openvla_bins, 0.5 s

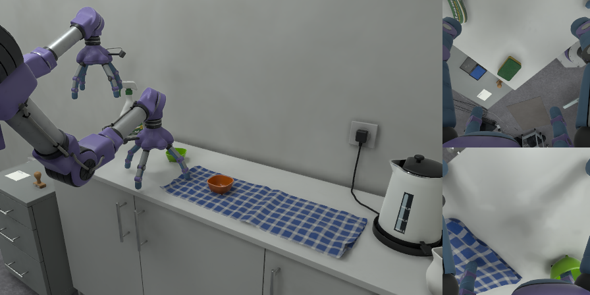R -242 91 1334, -1 93 38, 34 -35 87, 195, tips 0 -123 171, 124 0 170, 0 137 162, -125 0 170. L -504 -236 1467, -1 93 37, 82 22 -53, 195, tips 0 110 179, 110 0 179, 0 -110 179, -110 0 179. Camera 600, 0 -93 -37

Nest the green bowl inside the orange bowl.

124 103 103 128 124 133 255 128 134 131 112 128 133 128 128 128 144 128 134 128 128 128 128 128 128 255 128 128 128 128 128 128 128 128 128 128 128 128
